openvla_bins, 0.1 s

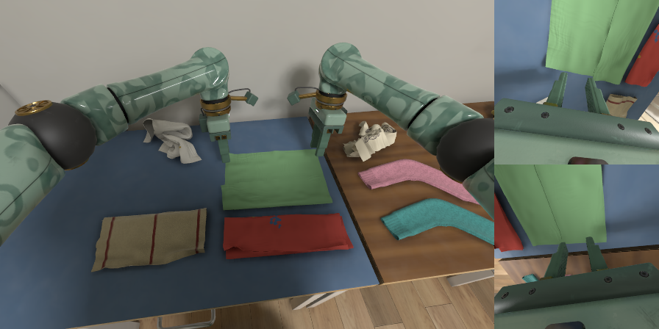R 190 -46 611, -3 80 60, -9 -60 79, 32. L -57 -29 594, 9 79 61, 11 60 -80, 32. Base. Head 0 52. Camera 1292, 0 -62 -79

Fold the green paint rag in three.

127 124 134 140 127 127 74 129 122 134 139 125 129 74 128 128 128 128 128
